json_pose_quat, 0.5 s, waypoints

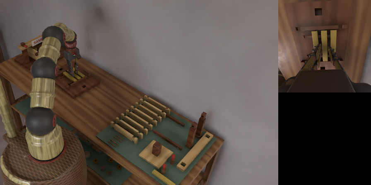R 613 488 869, 0 0 -100, 100 -7 0, 26. Base. Camera -428 -868 2161, 60 45 -66, 64 -77 5
{"arm": {"position": [0.613, 0.488, 0.869], "rotation": [0.001, 0.732, 0.681, -0.003], "gripper": 0.026}, "base": [0.000, 0.000, 0.000]}

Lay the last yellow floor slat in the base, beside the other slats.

{"arm": {"position": [0.589, 0.391, 0.903], "rotation": [0.000, 0.731, 0.683, -0.002], "gripper": 0.038}}
